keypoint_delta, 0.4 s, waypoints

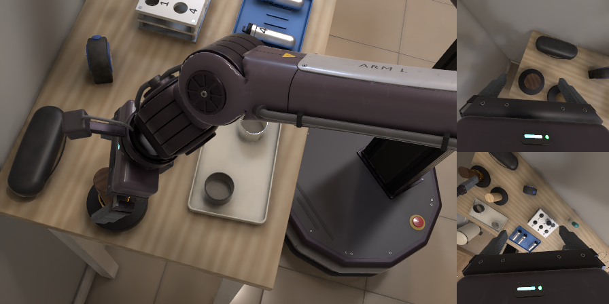R -106 415 533, 0 100 0, -50 0 87, 110. L -122 617 226, -50 87 0, 0 0 100, 110. Camera 756, 7 92 39, 100 -7 0

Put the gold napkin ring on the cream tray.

R500500500500500500500500500 L500594501500502465500500533
